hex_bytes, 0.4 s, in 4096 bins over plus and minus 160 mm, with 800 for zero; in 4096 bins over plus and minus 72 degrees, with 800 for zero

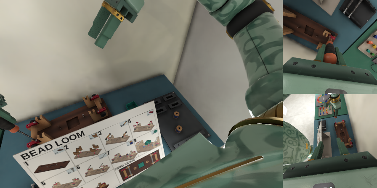R -106 144 297, -61 70 -36, -51 0 86, 44. L -447 376 184, 1 100 0, -69 0 -73, 29. Base. Head -31 50. Camera 612, 0 77 64, 100 0 0

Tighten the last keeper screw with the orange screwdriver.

8008008008008008009997FE8037FC7FE801290D46800800800800800
